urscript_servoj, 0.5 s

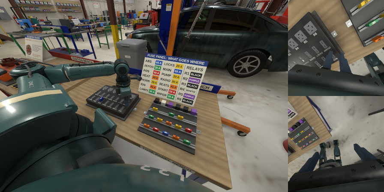R joints 153 35 -120 87 -42 105 -135, 393 -200 440, 0 0 -100, 0 -100 0, 110. L joints 115 94 -118 123 87 -90 1, 321 409 102, -1 1 -100, -49 -87 -1, 22. Torso joints 350. Base. Head 43 40. Camera 91 58 488, 56 52 -64, 68 -73 0
servoj([2.6704, 0.6054, -2.0942, 1.5108, -0.7330, 1.8290, -2.3647]) # right
rq_move(0) # right
servoj([2.0132, 1.6320, -2.0538, 2.1493, 1.5214, -1.5630, 0.0154]) # left
rq_move(204) # left
set_torso([0.350])
set_base([0.000, 0.000, 0.0000])
set_head([0.7510, 0.6975])

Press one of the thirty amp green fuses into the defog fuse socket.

servoj([1.9816, 1.2708, -2.0992, 2.1688, 1.5892, -1.3926, -0.0435]) # left
set_base([0.000, 0.000, 0.0001])
set_head([0.7485, 0.6966])
